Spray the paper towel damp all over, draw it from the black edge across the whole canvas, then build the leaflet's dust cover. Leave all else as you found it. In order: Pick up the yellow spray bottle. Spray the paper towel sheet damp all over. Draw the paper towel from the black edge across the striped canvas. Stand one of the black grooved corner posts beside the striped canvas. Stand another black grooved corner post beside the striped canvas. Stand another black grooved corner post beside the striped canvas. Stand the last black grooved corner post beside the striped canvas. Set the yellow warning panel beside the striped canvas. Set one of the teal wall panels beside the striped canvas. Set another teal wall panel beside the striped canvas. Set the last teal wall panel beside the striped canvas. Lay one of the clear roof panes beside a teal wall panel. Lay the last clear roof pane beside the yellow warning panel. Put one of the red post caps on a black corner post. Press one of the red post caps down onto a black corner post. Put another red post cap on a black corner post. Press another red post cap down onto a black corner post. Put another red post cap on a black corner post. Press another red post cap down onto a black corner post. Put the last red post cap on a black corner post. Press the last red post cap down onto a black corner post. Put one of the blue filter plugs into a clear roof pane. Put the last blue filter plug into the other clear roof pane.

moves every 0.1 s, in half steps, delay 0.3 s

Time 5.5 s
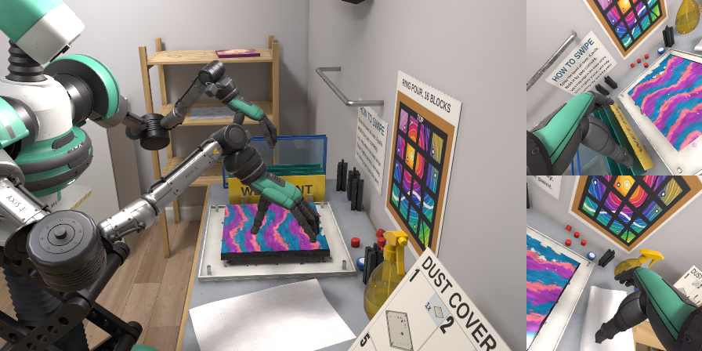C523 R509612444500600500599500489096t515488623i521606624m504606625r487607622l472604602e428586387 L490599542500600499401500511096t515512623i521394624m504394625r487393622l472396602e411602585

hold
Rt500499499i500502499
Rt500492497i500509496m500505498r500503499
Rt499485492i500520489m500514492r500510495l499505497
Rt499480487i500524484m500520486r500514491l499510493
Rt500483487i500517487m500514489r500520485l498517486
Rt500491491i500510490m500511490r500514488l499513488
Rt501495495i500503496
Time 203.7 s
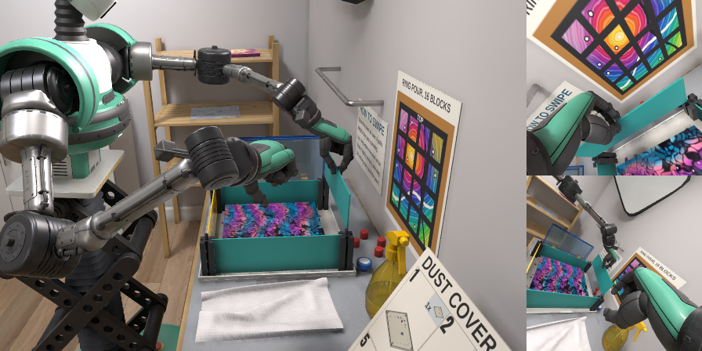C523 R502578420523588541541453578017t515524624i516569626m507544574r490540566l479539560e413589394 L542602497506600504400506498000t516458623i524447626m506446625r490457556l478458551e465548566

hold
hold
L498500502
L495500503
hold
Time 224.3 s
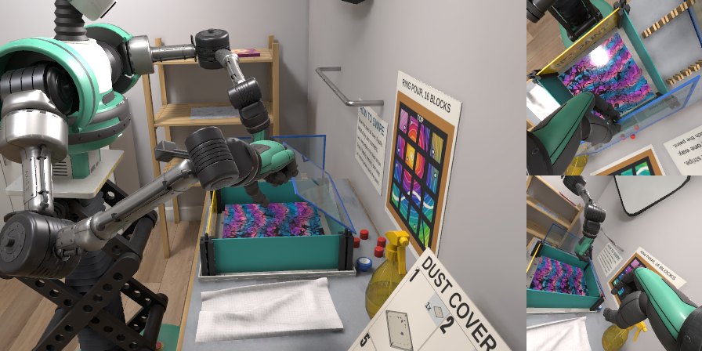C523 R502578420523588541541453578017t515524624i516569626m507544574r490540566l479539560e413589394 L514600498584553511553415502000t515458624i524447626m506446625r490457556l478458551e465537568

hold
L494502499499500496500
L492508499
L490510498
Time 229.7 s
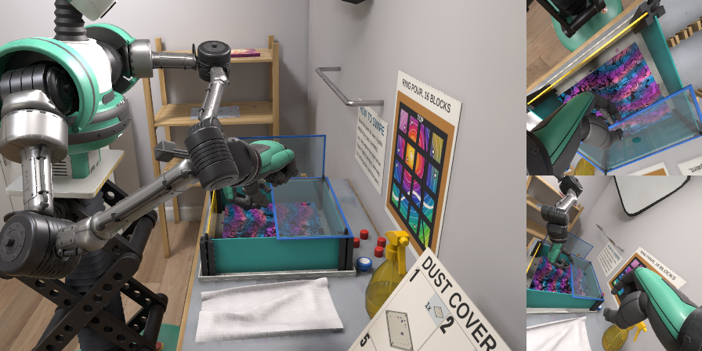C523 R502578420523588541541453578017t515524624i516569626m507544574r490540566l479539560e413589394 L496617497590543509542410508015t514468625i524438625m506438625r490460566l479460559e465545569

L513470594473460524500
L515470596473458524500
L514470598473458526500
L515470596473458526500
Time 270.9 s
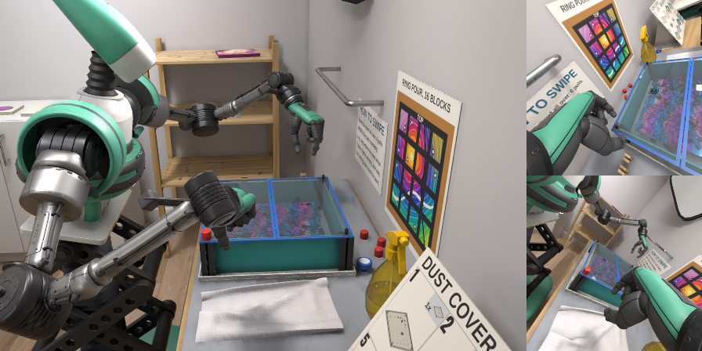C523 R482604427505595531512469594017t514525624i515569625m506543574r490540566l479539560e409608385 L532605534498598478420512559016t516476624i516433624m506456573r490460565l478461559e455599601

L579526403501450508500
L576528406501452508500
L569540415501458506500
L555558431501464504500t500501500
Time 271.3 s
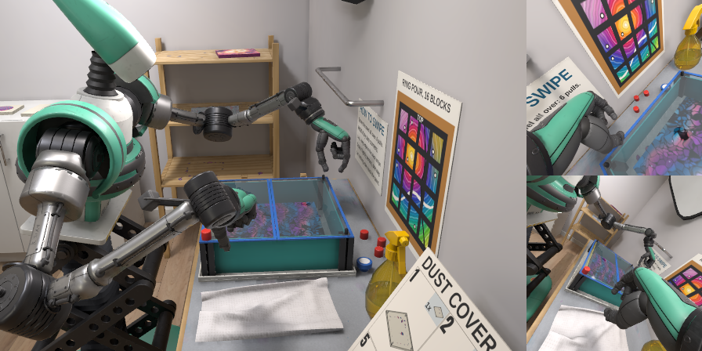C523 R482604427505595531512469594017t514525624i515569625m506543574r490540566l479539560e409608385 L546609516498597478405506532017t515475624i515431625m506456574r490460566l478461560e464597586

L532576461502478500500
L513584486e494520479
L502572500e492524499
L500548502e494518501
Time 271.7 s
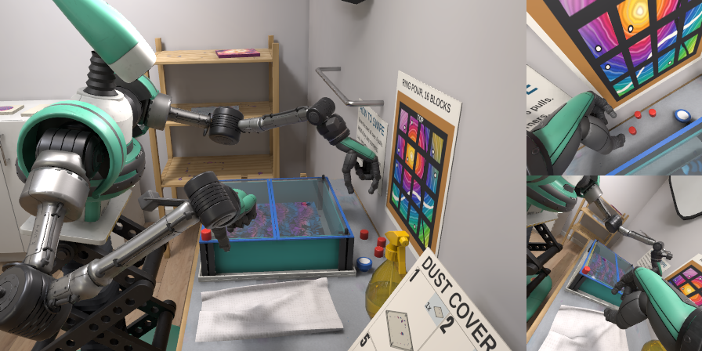C523 R482604427505595531512469594017t514525624i515569625m506543574r490540566l479539560e409608385 L561620497498597478400498500021t515478624i515428625m506456574r490460566l478461560e471592560

L498530500500498500500e496514499
L500516500
L500506500
hold
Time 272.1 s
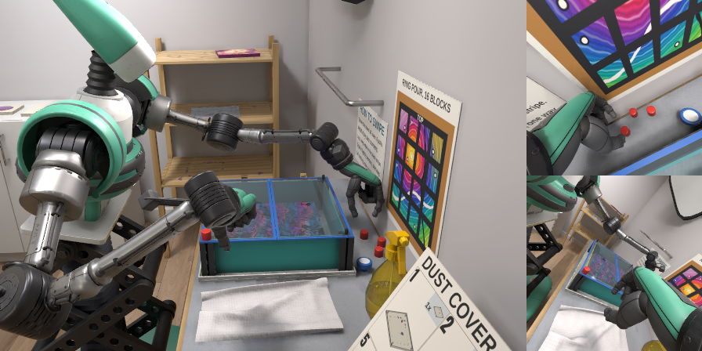C523 R482604427505595531512469594017t514525624i515569625m506543574r490540566l479539560e409608385 L562632497500598478400499499021t515479624i515428625m506456574r490460566l478461560e470596559

hold
L502518500
L504536501
L502542500
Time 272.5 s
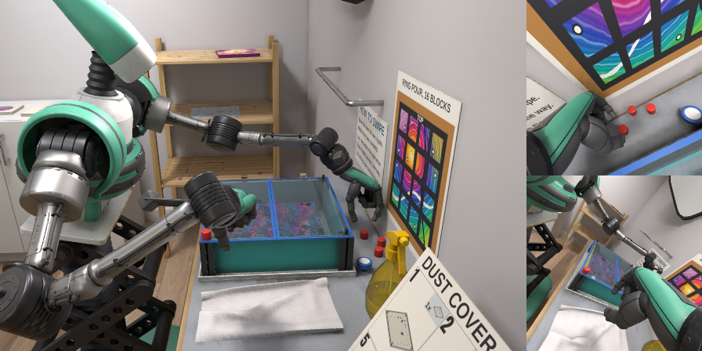C523 R482604427505595531512469594017t514525624i515569625m506543574r490540566l479539560e409608385 L562634497500598478400499498021t515479624i515428625m506456574r490460566l478461560e470597559

R500500500 L500538500498500498500
L498532500
L500526502
L500514500
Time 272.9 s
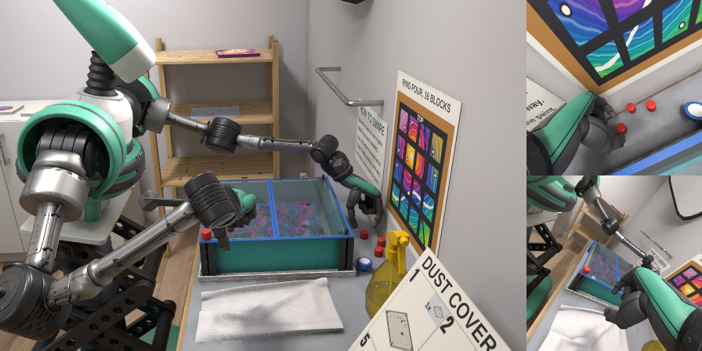C523 R482604427505595531512469594017t514525624i515569625m506543574r490540566l479539560e409608385 L563640497499598478400499498021t515479624i515428625m506456574r490460566l478461560e469598558

hold
hold
hold
Lt500495500i500504500
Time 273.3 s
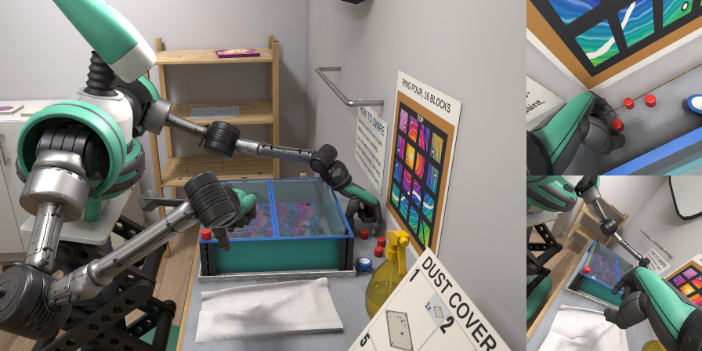C523 R482604427505595531512469594017t514525624i515569625m506543574r490540566l479539560e409608385 L563646497500597477400500498021t515479624i515428625m506456574r490460566l478461560e468601558

hold
Lt500495500i500504500
Lt500496500i500504500
Lt500496500i500504500
Lt500496500i500504500
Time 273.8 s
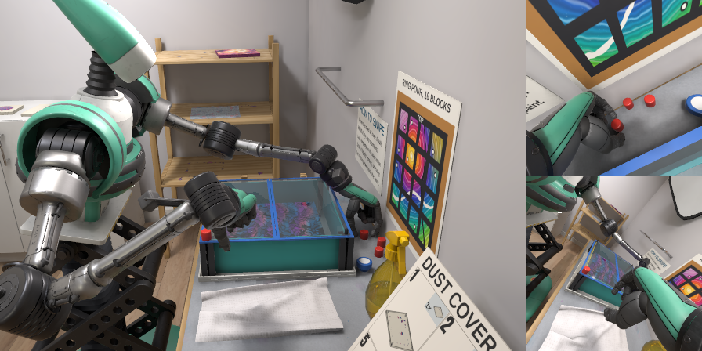C523 R482604427505595531512469594017t514525624i515569625m506543574r490540566l479539560e409608385 L563645496500597477400500498016t515474624i515431625m506457574r490460566l478461560e468601558

Lt500496500i500504500
Lt500496500i500504500
Lt500501500i500501500
Lt501494498i501506498m500500499r500500499l501500499
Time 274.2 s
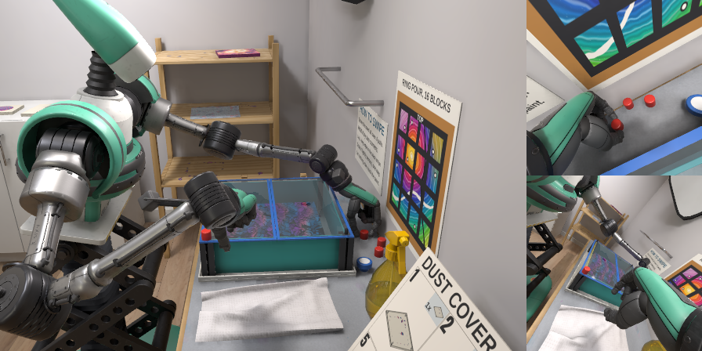C523 R482604427505595531512469594017t514525624i515569625m506543574r490540566l479539560e409608385 L563645496500597477400500498009t515470624i515435625m506457574r490460566l478461560e468601558

Lt501488496i502512496m500500497r500500497l501500497
Lt501483494i502516494
Li502515495m500500497r500500497l501500497
Lm500500497r500500497l500500498
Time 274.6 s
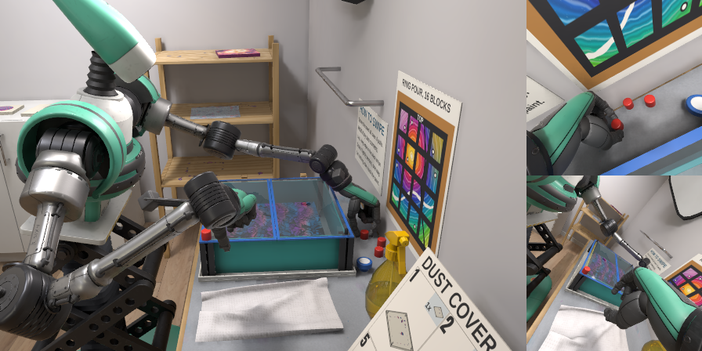C523 R482604427505595531512469594017t514525624i515569625m506543574r490540566l479539560e409608385 L563645496500597477400500498007t515469624i516437625m506456573r490460566l479461559e468601558

Lt502485495m500500497l500500498
Lm500500497r500500497l500500498
hold
L500484500m500500497r500500497l500499498
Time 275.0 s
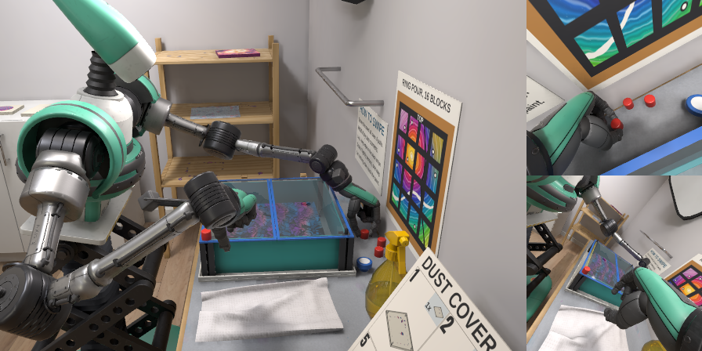C523 R482604427505595531512469594017t514525624i515569625m506543574r490540566l479539560e409608385 L563645496500597477400500498005t515467624i515438625m506456569r491460562l479460556e468601558

L498454500
L491422502500504500500m500500497r499499498l500499498
L480402509500510500500
L469390515500516502500e508470544
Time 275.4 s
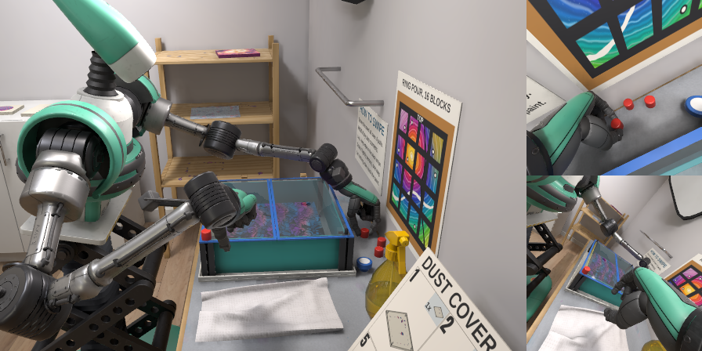C523 R482604427505595531512469594017t514525624i515569625m506543574r490540566l479539560e409608385 L563641496501597477400500498006t515467624i515438625m506456566r491460558l479460553e469600558

L460388517500522502500m500499498r500499499l500499499e507468548
L445396520500530502500
L426416527500542502500
L408438534499550504500r500499499
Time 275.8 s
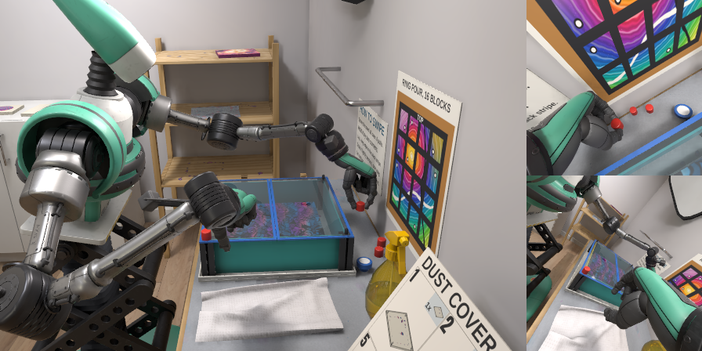C523 R482604427505595531512469594017t514525624i515569625m506543574r490540566l479539560e409608385 L557620499498597477400500508006t515467624i515438625m506456564r490459557l478459552e470594567

L397462540499556504500
L393482541499558504500
L393494541499560504500
L391498539499560504500
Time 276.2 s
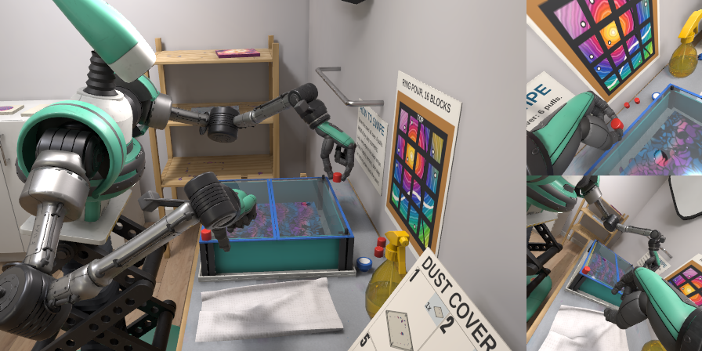C523 R482604427505595531512469594017t514525624i515569625m506543574r490540566l479539560e409608385 L539606506491597480409500541006t515467624i515438625m506455562r490458556l478458551e467596581

L391500539499560504500
L391500539499560504500
L391500539499560504500e465508546
L391500539499558506500
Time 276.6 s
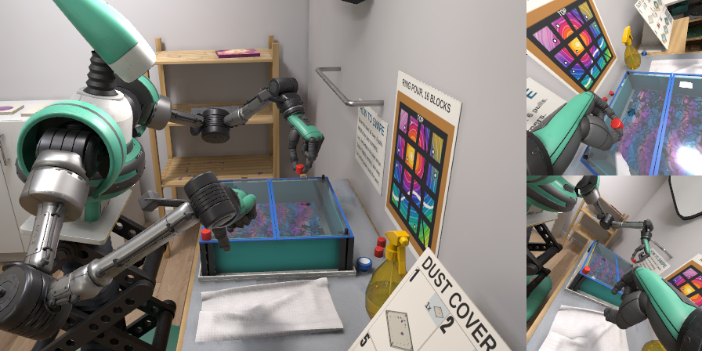C523 R482604427505595531512469594017t514525624i515569625m506543574r490540566l479539560e409608385 L516605515483598486433500575006t515467624i515438625m506455562r490458556l478458551e458601594

L391500539501558506500
L391502539501560504500
L390504537499560504500
L392512537499558506500
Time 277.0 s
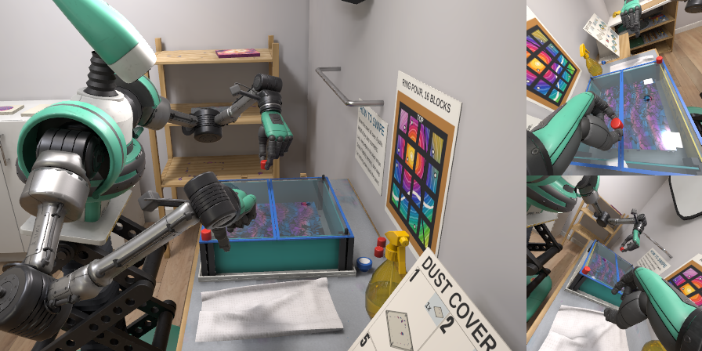C523 R482604427505595531512469594017t514525624i515569625m506543574r490540566l479539560e409608385 L496605523478597493464499593006t515467624i515438625m506455562r490458556l478458551e453602601

L396522536499556506500
L417532530499544504500
L450538517500528502500
L476534508500514502500
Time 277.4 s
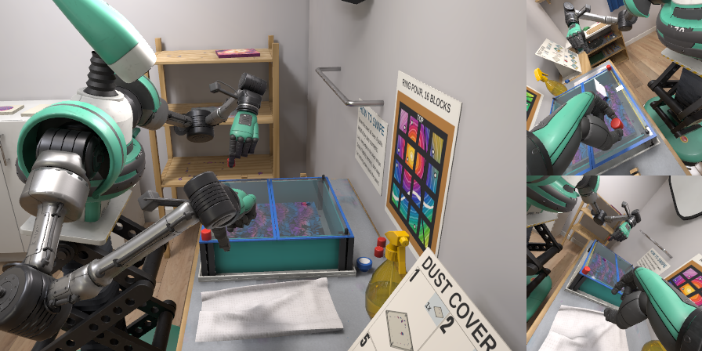C523 R482604427505595531512469594017t514525624i515569625m506543574r490540566l479539560e409608385 L473607532477597503506498600006t515467624i515438625m506455562r490458556l478458551e445604608

L489524502
L496514501
hold
hold
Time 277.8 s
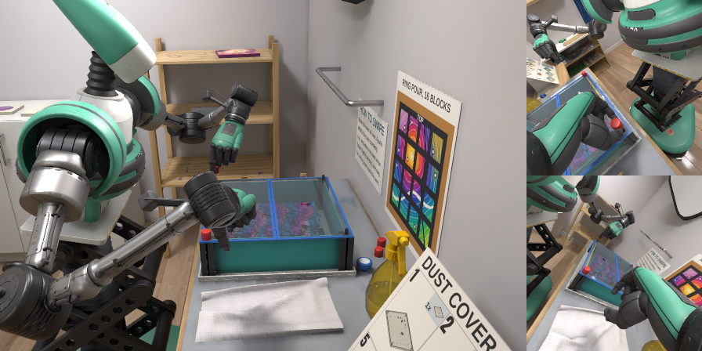C523 R482604427505595531512469594017t514525624i515569625m506543574r490540566l479539560e409608385 L464614535477597507524498597006t515467624i515438625m506455562r490458556l478458551e438607611

L500500500
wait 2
L500500502500502502500
L501504504
L501508504500502502500
L501508504500500502500
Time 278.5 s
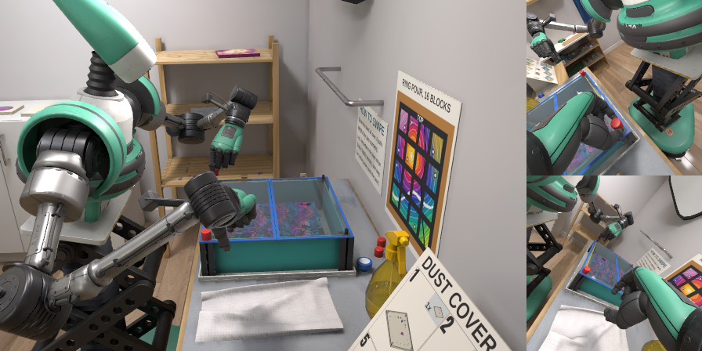C523 R482604427505595531512469594017t514525624i515569625m506543574r490540566l479539560e409608385 L463615536476597507524498597006t515467624i515438625m506455562r490458556l478458551e437607612

L500508502
L500508500
L498510500
L500510500
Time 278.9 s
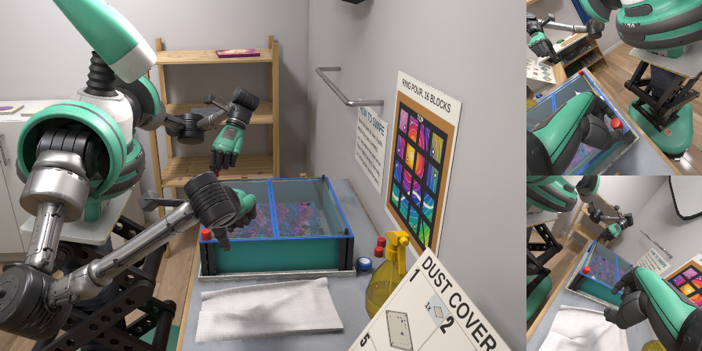C523 R482604427505595531512469594017t514525624i515569625m506543574r490540566l479539560e409608385 L464617536475597507525499597006t515467624i515438625m506455562r490458556l478458551e436608612

L500500500
hold
hold
hold
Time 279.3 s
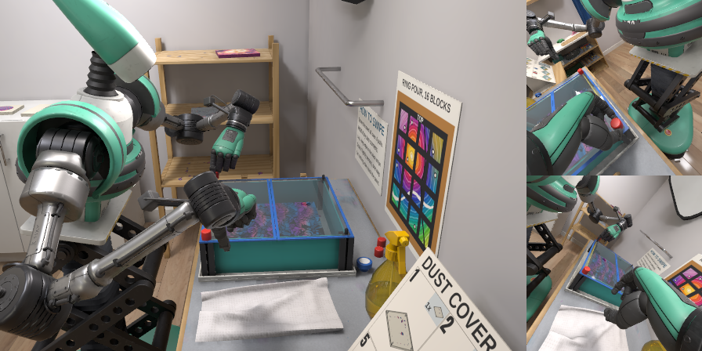C523 R482604427505595531512469594017t514525624i515569625m506543574r490540566l479539560e409608385 L464618536475597507524499597006t515467624i515438625m506455562r490458556l478458551e436608612

hold
hold
L500500500
L500496500
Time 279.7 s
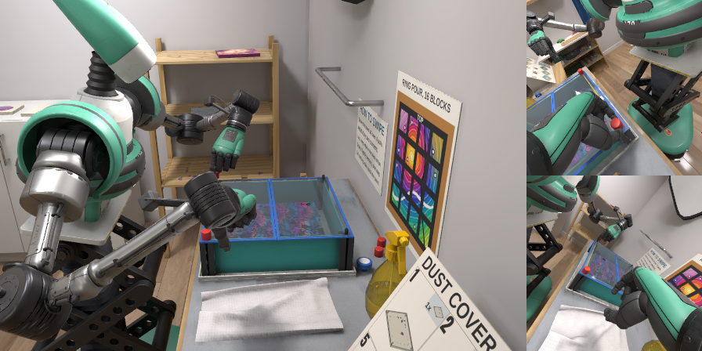C523 R482604427505595531512469594017t514525624i515569625m506543574r490540566l479539560e409608385 L464618536475597507524499597006t515467624i515438625m506455562r490458556l478458551e436608612

L500494498
L498494498
L498496498
hold
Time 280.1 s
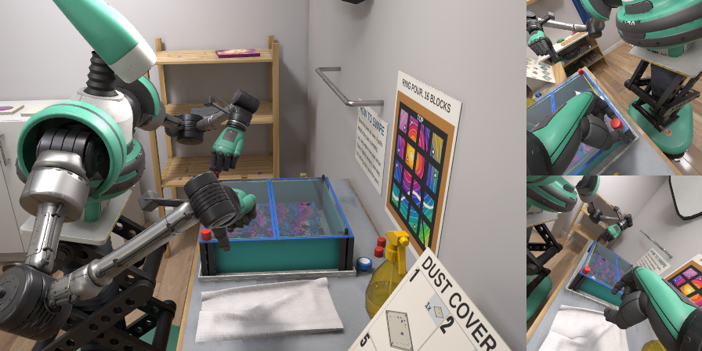C523 R482604427505595531512469594017t514525624i515569625m506543574r490540566l479539560e409608385 L464618536475596507524499597006t515467624i515438625m506455562r490458556l478458551e436608612

L500498500
hold
hold
hold
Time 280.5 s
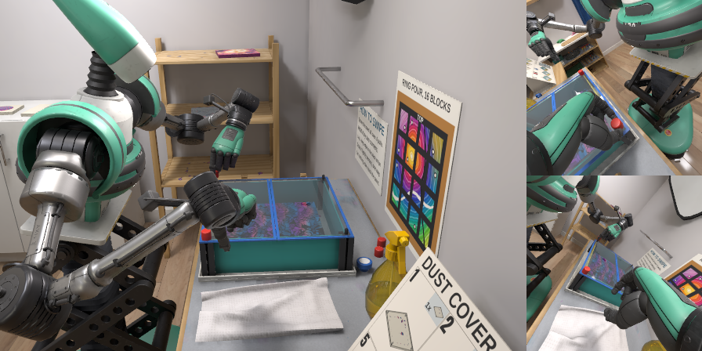C523 R482604427505595531512469594017t514525624i515569625m506543574r490540566l479539560e409608385 L464617536475597507524499597006t515467624i515438625m506455562r490458556l478458551e437608612

L500502500
L500506498
L500508498
L500510500
L500510500
L500510500
L500510500
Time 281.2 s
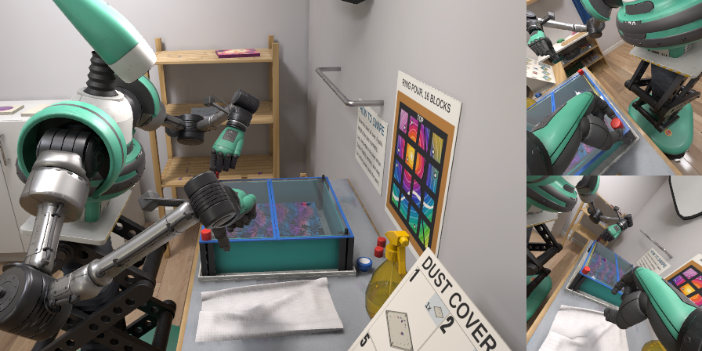C523 R482604427505595531512469594017t514525624i515569625m506543574r490540566l479539560e409608385 L464618536475596507524499597006t515467624i515438625m506455562r490458556l478458551e436608611

L500510500
L500508500
hold
L500500500
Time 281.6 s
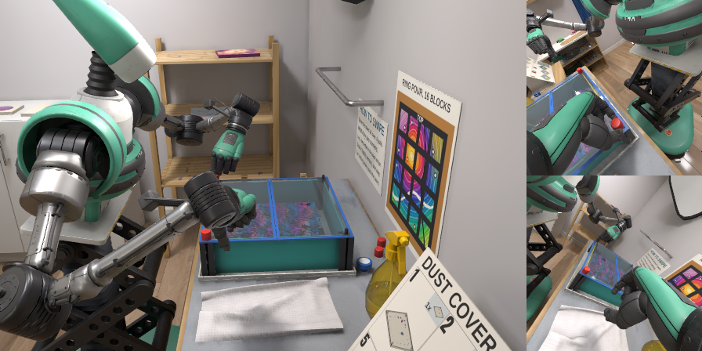C523 R482604427505595531512469594017t514525624i515569625m506543574r490540566l479539560e409608385 L464620536475596507524499597006t515468624i515438625m506455562r490458556l478458551e435609612

hold
L500500500
hold
hold
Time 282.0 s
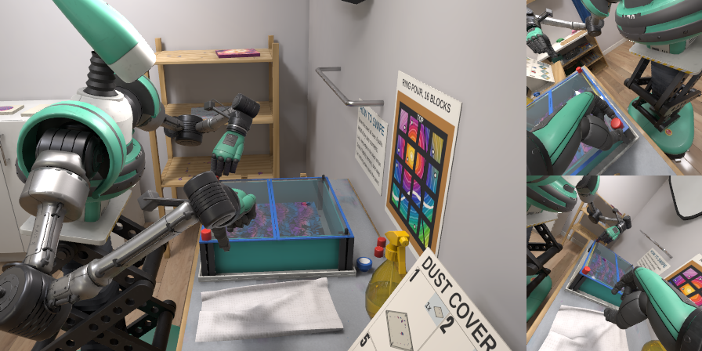C523 R482604427505595531512469594017t514525624i515569625m506543574r490540566l479539560e409608385 L464621536475597507524499597006t515468624i515438625m506455562r490458556l478458551e435609612

hold
Lt500489497i502512496r500499500
Lt500496499i501504499
Lt500501500i500499500r500501500
Lt500501500r500501500
Lt500501500i500498500
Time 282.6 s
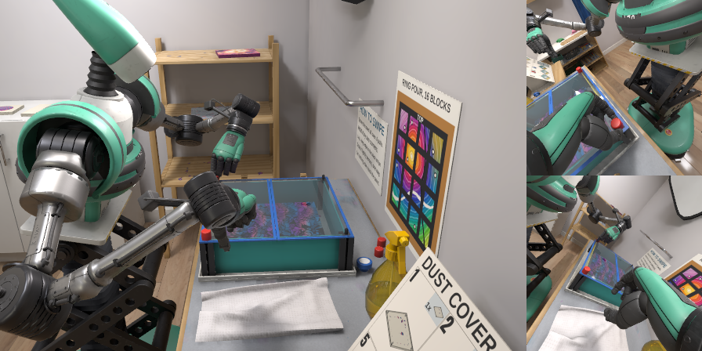C523 R482604427505595531512469594017t514525624i515569625m506543574r490540566l479539560e409608385 L464621536475597507524499597006t515468624i515438625m506455562r490458556l478458551e435609612

Lt500502500i500498500
Lt500503500i500497500
hold
hold
Li500498500
